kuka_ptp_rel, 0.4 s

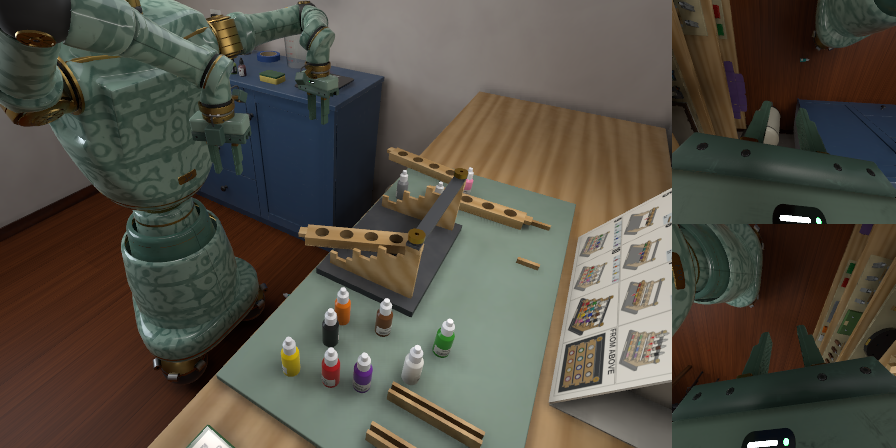R joints 141 13 -117 124 132 -67 -1, 366 -35 910, -1 1 -100, 91 42 0, 36. L joints 121 83 -104 138 129 -110 -10, 366 328 898, 1 0 -100, -98 18 -1, 36. Torso joints 211. Base. Camera 950 -546 1347, -40 67 -63, 85 52 2

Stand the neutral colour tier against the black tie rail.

R: PTP_REL {A1 0.05, A2 3.60, A3 -2.64, A4 1.02, A5 -5.59, A6 5.15, A7 6.02}
R: GRIP(39.9)
L: PTP_REL {A1 -1.58, A2 1.85, A3 0.60, A4 -2.12, A5 -4.42, A6 6.71, A7 2.04}
L: GRIP(42.1)
SET_base({forward 0.4, left 0.0, turn_left 0.00})
